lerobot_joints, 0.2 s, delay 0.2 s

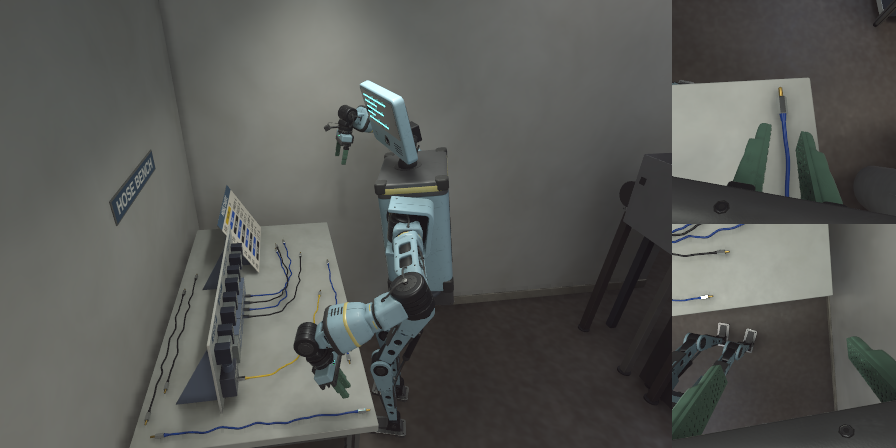R joints 141 73 -99 115 -68 104 -161, 356 -364 427, 13 7 -99, 44 -90 0, 110. L joints 99 103 -116 94 -95 94 -5, 123 649 96, -51 -3 -86, -6 100 0, 25. Torso joints 506. Base. Camera -14 1429 1085, 19 -85 -49, -98 -22 1
{"right_j1.pos": 141.1, "right_j2.pos": 72.8, "right_j3.pos": -98.8, "right_j4.pos": 115.0, "right_j5.pos": -68.5, "right_j6.pos": 103.7, "right_j7.pos": -161.2, "right_grip.pos": 100, "left_j1.pos": 99.4, "left_j2.pos": 103.1, "left_j3.pos": -116.2, "left_j4.pos": 93.7, "left_j5.pos": -94.7, "left_j6.pos": 93.5, "left_j7.pos": -4.8, "left_grip.pos": 22, "t1.pos": 505.8, "forward.pos": 0.0, "left.pos": 0.0, "turn_left.pos": 0.0}

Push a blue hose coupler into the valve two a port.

{"right_j1.pos": 141.2, "right_j2.pos": 72.8, "right_j3.pos": -98.8, "right_j4.pos": 114.9, "right_j5.pos": -68.5, "right_j6.pos": 103.7, "right_j7.pos": -161.2, "right_grip.pos": 100, "left_j1.pos": 97.7, "left_j2.pos": 104.6, "left_j3.pos": -119.8, "left_j4.pos": 88.6, "left_j5.pos": -86.9, "left_j6.pos": 88.2, "left_j7.pos": 3.3, "left_grip.pos": 22, "t1.pos": 506.2, "forward.pos": 0.2, "left.pos": 0.0, "turn_left.pos": 0.0}
